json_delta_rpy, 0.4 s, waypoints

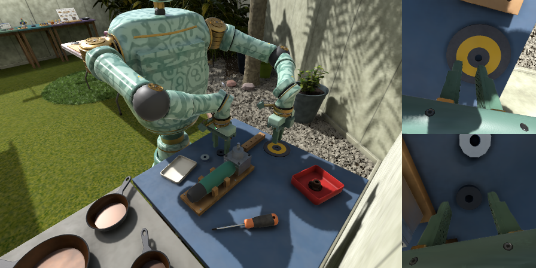R 332 54 33, 0 0 -100, -99 -11 0, 51. L 462 240 61, 0 0 -100, -10 99 0, 20. Base. Camera 832 -388 585, -67 46 -58, 60 80 -5

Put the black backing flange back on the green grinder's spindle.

{"right": {"position": {"x": -0.5, "y": 0.4, "z": -18.6}}, "left": {"position": {"x": 0.1, "y": 0.0, "z": 0.0}}, "base": {"forward": -0.1, "left": 0.1, "turn_left": 0.0}}
